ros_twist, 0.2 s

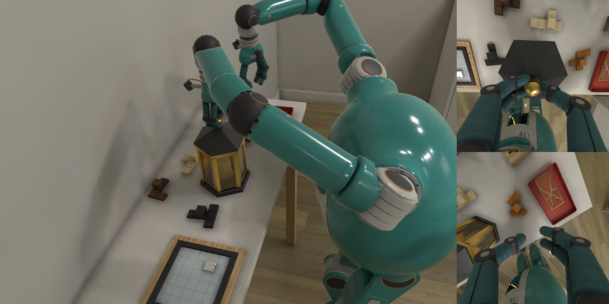R 365 -353 236, -3 -5 -100, -64 -77 6, 22, tips 0 -20 145, 12 19 146, -12 19 147. L 451 -124 246, 1 -1 -100, -19 -98 1, 14, tips 0 18 144, 12 -12 146, -12 -15 146. Base. Camera 191 852 984, 18 -74 -65, -98 -15 -10

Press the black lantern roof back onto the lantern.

right_twist: {linear: {x: 0.000, y: 0.000, z: 0.000}, angular: {x: 0.00, y: 0.00, z: 0.00}}
right_gripper: {position: 0.022}
right_thumb: {thumb_x: 0.000, thumb_y: 0.000, thumb_z: 0.000}
right_index: {index_x: 0.000, index_y: 0.000, index_z: 0.000}
right_middle: {middle_x: 0.000, middle_y: 0.000, middle_z: 0.000}
left_twist: {linear: {x: 0.000, y: -0.001, z: -0.018}, angular: {x: 0.05, y: 0.04, z: 0.04}}
left_gripper: {position: 0.000}
left_thumb: {thumb_x: 0.000, thumb_y: 0.000, thumb_z: 0.000}
left_index: {index_x: 0.000, index_y: 0.000, index_z: 0.000}
left_middle: {middle_x: 0.000, middle_y: 0.000, middle_z: 0.000}
cmd_vel: {linear: {x: 0.000, y: 0.000}, angular: {z: 0.00}}
